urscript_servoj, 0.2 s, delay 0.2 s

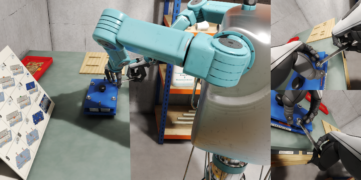R joints 94 36 -118 112 35 -66 102, 499 -155 44, 0 0 -100, 100 -8 0, 0, tips 17 42 106, 21 51 108, 7 45 63. L joints 104 6 -131 84 45 -24 99, 550 -53 70, -2 -22 -97, -90 42 -8, 42, tips 15 -17 124, 24 -74 125, 6 -74 125. Torso joints 316. Base. Camera -35 855 635, 41 -77 -49, -87 -49 5
servoj([1.6385, 0.6323, -2.0541, 1.9465, 0.6100, -1.1477, 1.7750]) # right
rq_move(255) # right
set_thumb([0.017, 0.042, 0.106]) # right
set_index([0.021, 0.051, 0.108]) # right
set_middle([0.007, 0.045, 0.063]) # right
servoj([1.8235, 0.0979, -2.2853, 1.4654, 0.7916, -0.4207, 1.7230]) # left
rq_move(144) # left
set_thumb([0.015, -0.017, 0.124]) # left
set_index([0.024, -0.074, 0.125]) # left
set_middle([0.006, -0.074, 0.125]) # left
set_torso([0.316])
set_base([0.000, 0.000, 0.0000])

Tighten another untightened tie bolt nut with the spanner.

servoj([1.6368, 0.6316, -2.0546, 1.9452, 0.6087, -1.1470, 1.7756]) # right
rq_move(254) # right
set_thumb([0.018, 0.048, 0.103]) # right
set_index([0.021, 0.044, 0.104]) # right
set_middle([0.007, 0.045, 0.062]) # right
servoj([1.8209, 0.1193, -2.2498, 1.4780, 0.8258, -0.4433, 1.6645]) # left
rq_move(148) # left
set_thumb([0.015, -0.019, 0.124]) # left
set_base([0.000, 0.000, 0.0002])
